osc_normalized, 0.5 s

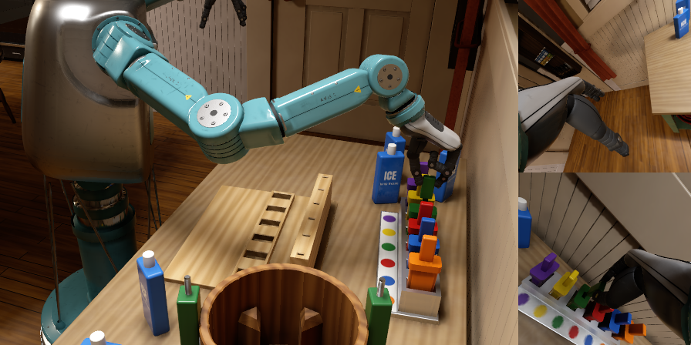R 599 -592 172, 2 2 -100, 86 -51 1, 9, tips 15 29 124, 16 61 125, 7 45 63. L 398 173 304, 0 0 -100, -100 0 0, 96, tips 15 12 123, 21 -106 124, 4 -106 125. Base. Camera 67 -1277 628, 26 84 -48, 96 -29 0

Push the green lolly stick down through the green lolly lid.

[0.003, 0.000, -0.188, 0.000, 0.000, 0.000, 1.00, 0.000, 0.000, 0.000, 0.000, 0.000, 0.000, 0.000, 0.000, 0.000, 0.000, 0.000, 0.000, 0.000, 0.000, 0.000, -1.00, 0.000, 0.000, 0.000, 0.000, 0.000, 0.000, 0.000, 0.000, 0.000, 0.000, 0.000, 0.000]
